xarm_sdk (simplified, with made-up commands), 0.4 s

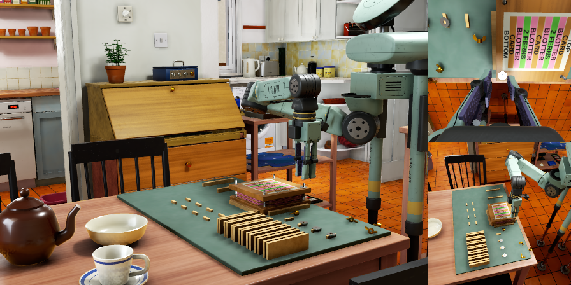R 483 194 866, 0 1 -100, 39 -92 0, 30. Base. Camera 946 1600 1199, -14 -98 -16, -99 15 -2
arm.set_servo_cartesian([482.9, 193.9, 866.5, -179.8, -0.4, 22.9])
arm.set_gripper_position(212)
base.move(0.0, 0.0, 0.0)

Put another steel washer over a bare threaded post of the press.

arm.set_servo_cartesian([509.2, 273.5, 875.3, -179.8, -0.4, 22.9])
arm.set_gripper_position(233)
base.move(0.1, 0.0, 0.0)
